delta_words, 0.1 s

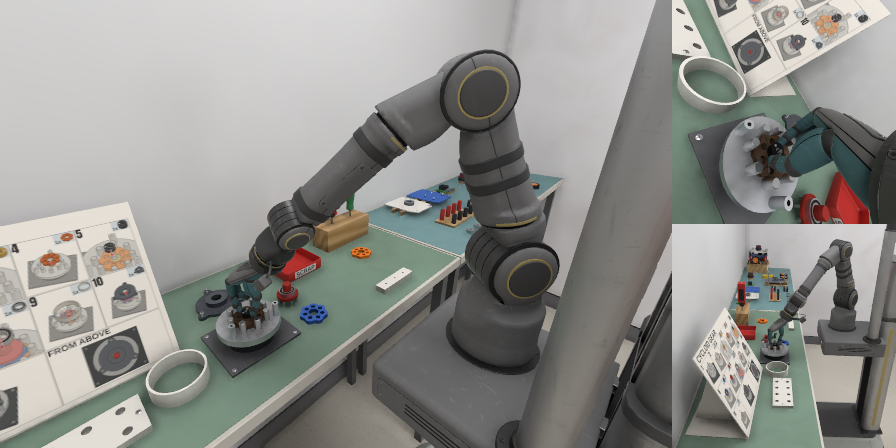R -176 386 490, 0 100 0, -92 0 39, 7, tips 13 26 104, 14 55 105, 5 37 58. Base. Camera 453, -1 39 92, 100 1 0

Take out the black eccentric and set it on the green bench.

R up 14 near 1 tipaway 0 close 7t501503499i500497499m500500497 B500500500
